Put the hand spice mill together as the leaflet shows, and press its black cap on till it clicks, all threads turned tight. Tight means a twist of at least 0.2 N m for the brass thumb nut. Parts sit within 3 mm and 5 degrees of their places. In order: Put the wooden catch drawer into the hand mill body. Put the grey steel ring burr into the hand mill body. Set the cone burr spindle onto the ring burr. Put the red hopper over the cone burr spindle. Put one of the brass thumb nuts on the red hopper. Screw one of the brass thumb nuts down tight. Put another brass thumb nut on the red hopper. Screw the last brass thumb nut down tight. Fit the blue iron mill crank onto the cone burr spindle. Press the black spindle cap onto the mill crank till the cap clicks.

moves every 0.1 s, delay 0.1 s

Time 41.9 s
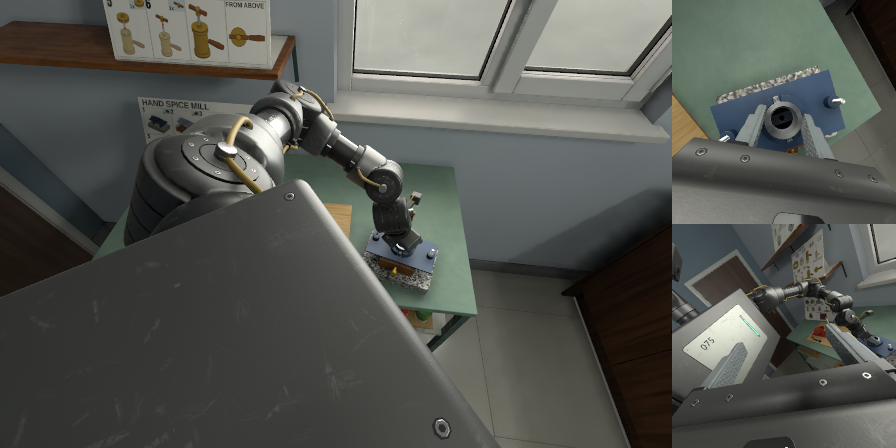C554 R578555251421507561559536573110e621594164 L548678364533591526562500421049e476585377 E560554

L499499500
hold
L500499500
hold
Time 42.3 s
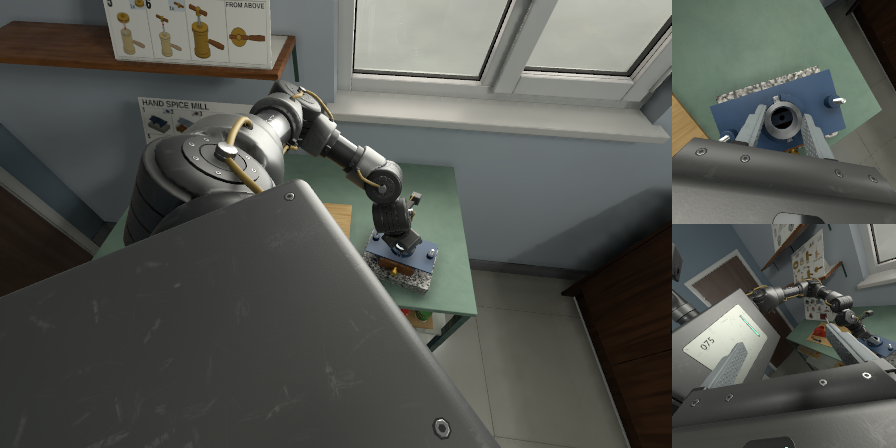C554 R578555251421507561559536573110e621594164 L548678364533591526562500421049e476585377 E560554

hold
hold
L500500500500500500515
hold
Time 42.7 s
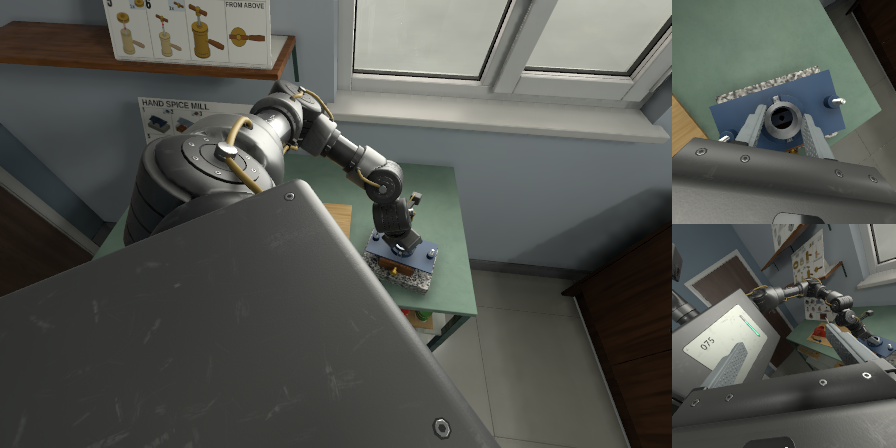C554 R578555251421507561559536573110e621594164 L548678364533591526562500421049e476585377 E560554

hold
hold
hold
hold
L498496498
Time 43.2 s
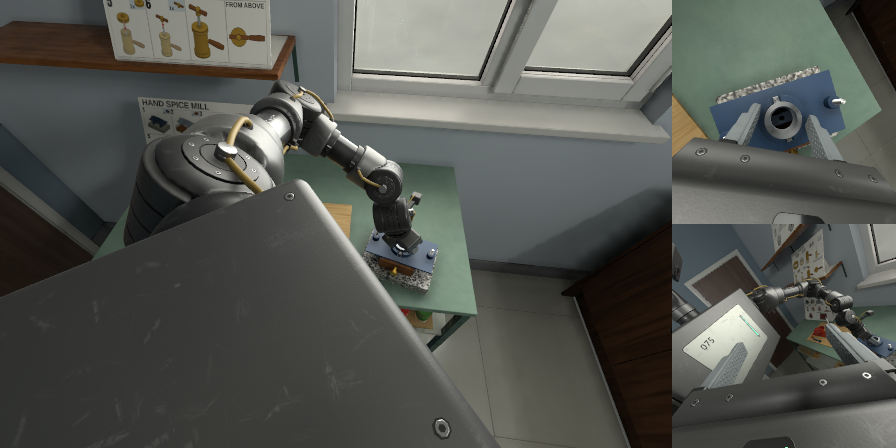C554 R578555251421507561559536573110e621594164 L548678364533591526562500421064e476585377 E560554

L496491498
L493483498
L488477500500499501500
L477475505500496502500
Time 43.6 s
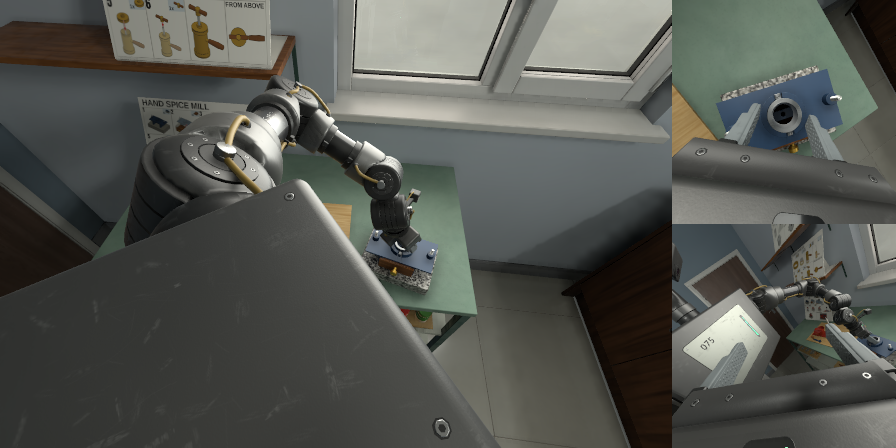C554 R578555251421507561559536573110e620594164 L546674363533591526562500421064e475584378 E560554

L464477512500492503492
L451483518500489504500
L442488522501486505480
L438492524501485505500
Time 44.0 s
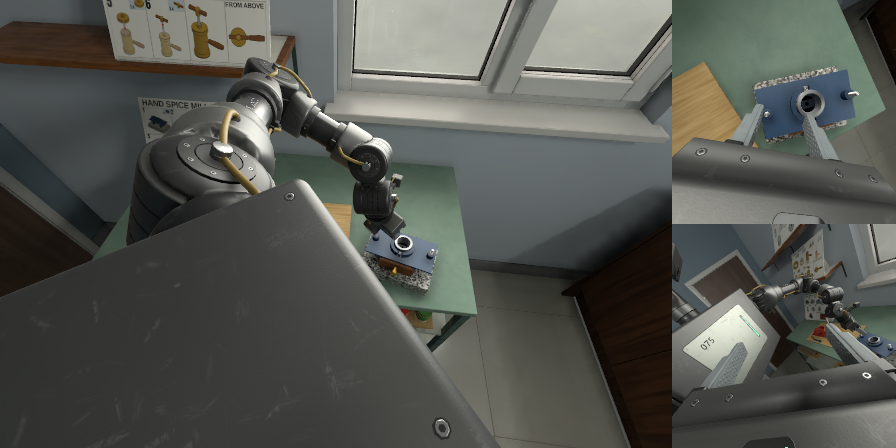C554 R578555251421507561559536573110e620594164 L531665368527592530570503429049e466577381 E560554

L438494524501485505494
L439495524501485504500
L439496523501484503500
L438497524500484502500
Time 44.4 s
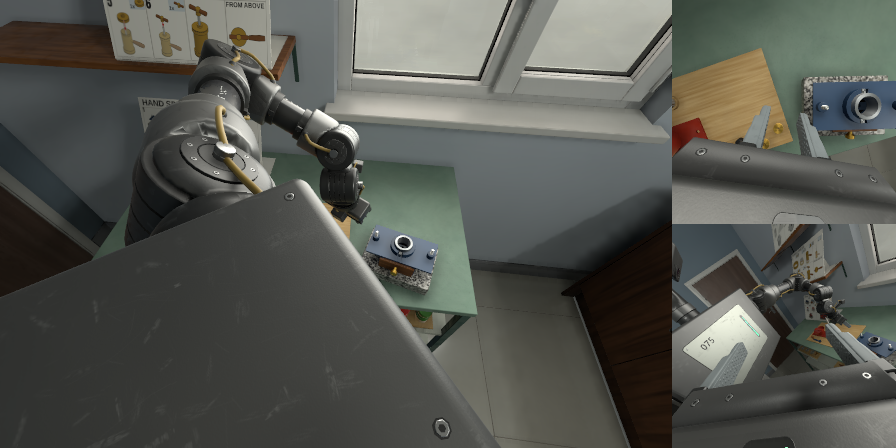C554 R578555251421507561559536573110e621594164 L507663377515592535583508444038e450569380 E560554

L437498524500485502500
L438500524501485502500
L439502523501485501500
L440503523501486500500
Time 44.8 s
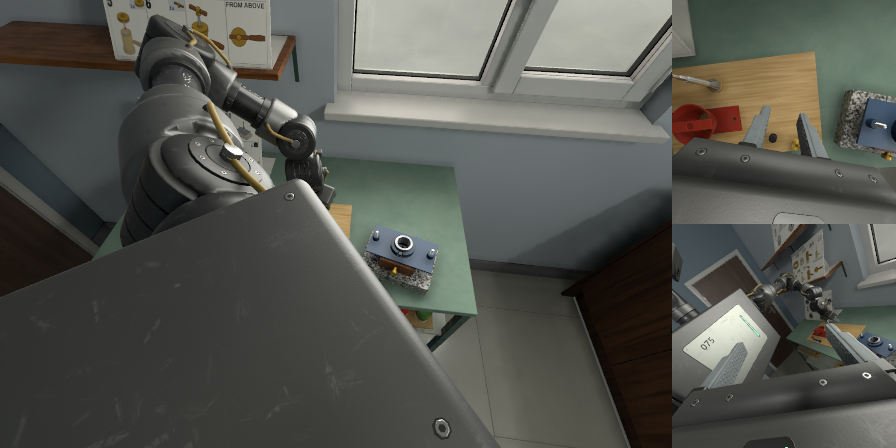C554 R578555251421507561559536573110e621594164 L483663386505592538592510463038e433559376 E560554

L439504523501486499500
L440505523501486496500
L440506523502487494500e475478485
L445506522502490493500e480484487
